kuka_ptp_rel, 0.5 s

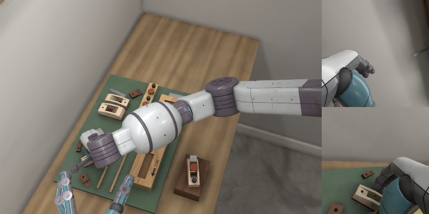R joints 69 12 -65 79 15 -101 91, 795 15 44, 0 -1 -100, 76 -65 1, 55, tips 22 21 153, 30 96 155, 6 95 154. L joints 18 30 11 131 68 -38 77, 610 221 429, 33 -93 17, -94 -34 1, 119, tips 22 14 152, 30 -130 154, 6 -130 154. Torso joints 534. Base. Camera 369 444 1130, 22 -54 -81, -92 -38 1

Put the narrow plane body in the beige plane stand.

R: PTP_REL {A1 -0.04, A2 0.16, A3 0.19, A4 0.27, A5 -0.03, A6 -0.16, A7 -0.15}
R: GRIP(39.4)
R: SET_thumb({thumb_x -0.8, thumb_y 5.8, thumb_z 0.1})
R: SET_index({index_x -0.1, index_y -8.3, index_z 0.0})
R: SET_middle({middle_x 0.1, middle_y -8.4, middle_z 0.0})
